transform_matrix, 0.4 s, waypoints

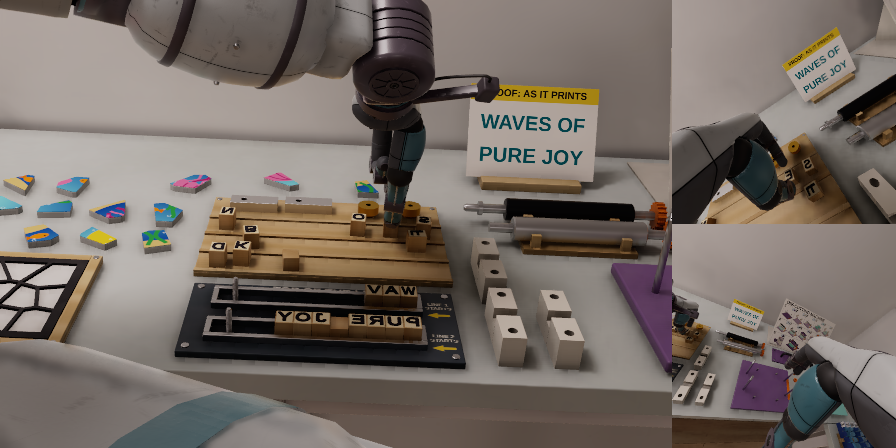R 774 -385 313, 0 0 -100, 100 0 0, 119, tips 21 -14 152, 30 130 154, 6 130 155. L 962 9 49, 1 0 -100, -93 -37 0, 12, tips 22 -35 153, 23 -82 155, 9 -54 93. Camera 26 -273 502, 84 32 -45, 37 -93 5
right matrix: 0.000 1.000 0.000 0.774 1.000 0.000 0.000 -0.385 0.000 0.000 -1.000 0.313; gripper: 0.119; thumb: 0.021 -0.014 0.152; index: 0.030 0.130 0.154; middle: 0.006 0.130 0.155
left matrix: 0.372 -0.928 0.005 0.962 -0.928 -0.372 -0.003 0.009 0.004 -0.004 -1.000 0.049; gripper: 0.012; thumb: 0.022 -0.035 0.153; index: 0.023 -0.082 0.155; middle: 0.009 -0.054 0.093

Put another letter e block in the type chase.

right matrix: 0.000 1.000 0.001 0.774 1.000 0.000 0.000 -0.385 0.000 0.001 -1.000 0.313
left matrix: 0.369 -0.929 0.000 0.963 -0.929 -0.369 0.000 0.010 0.000 0.000 -1.000 0.035; gripper: 0.010; thumb: 0.022 -0.038 0.153; index: 0.023 -0.079 0.155
